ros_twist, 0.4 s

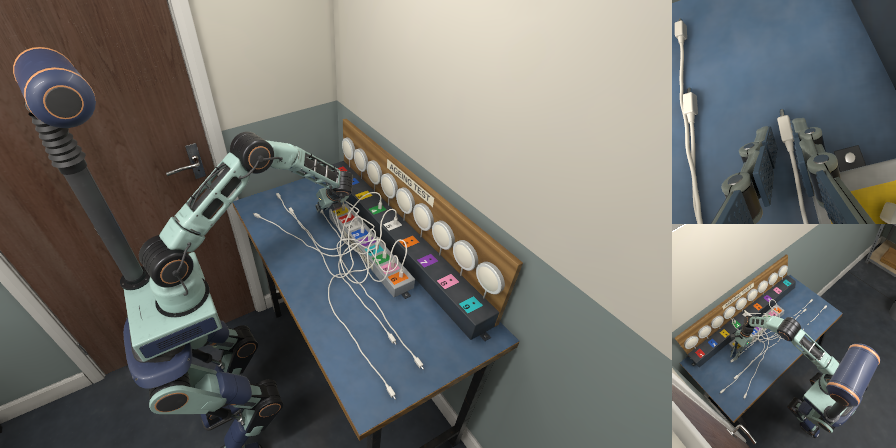R 598 261 41, -1 62 -78, 100 -1 -2, 18. Base. Camera 117 -855 1024, 32 67 -66, 89 -46 -4

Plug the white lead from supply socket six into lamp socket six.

twist: {linear: {x: 0.000, y: 0.022, z: -0.046}, angular: {x: 0.00, y: 0.00, z: 0.00}}
gripper: {position: 0.018}
cmd_vel: {linear: {x: 0.000, y: 0.000}, angular: {z: 0.000}}
